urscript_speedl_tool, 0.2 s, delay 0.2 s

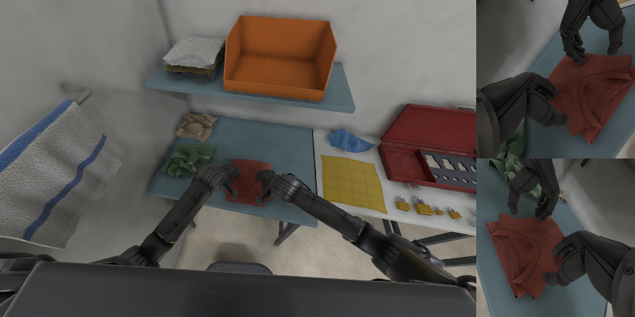R 93 622 313, -1 100 4, -33 -5 94, 39, tips 12 13 104, 18 65 105, 3 66 105, -10 66 102, -23 68 92. L -20 623 336, 2 100 3, -48 4 -87, 39, tips 12 -14 104, 18 -65 105, 3 -66 105, -10 -66 102, -23 -68 92. Base. Head 3 54. Camera 1473, 0 81 58, 100 0 0

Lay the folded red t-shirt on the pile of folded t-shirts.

speedl(in_tool([0.000, -0.001, 0.000, 0.00, 0.00, 0.00]), a=5) # right
rq_move(131) # right
set_thumb([0.000, 0.000, 0.000]) # right
set_index([0.000, 0.000, 0.000]) # right
set_middle([0.000, 0.000, 0.000]) # right
set_ring([0.000, 0.000, 0.000]) # right
set_little([0.000, 0.000, 0.000]) # right
speedl(in_tool([0.001, 0.000, 0.000, 0.00, 0.00, 0.00]), a=5) # left
rq_move(131) # left
set_thumb([0.000, 0.000, 0.000]) # left
set_index([0.000, 0.000, 0.000]) # left
set_middle([0.000, 0.000, 0.000]) # left
set_ring([0.000, 0.000, 0.000]) # left
set_little([0.000, 0.000, 0.000]) # left
set_base([-0.007, 0.000, 0.00])
set_head([-0.12, 0.00])
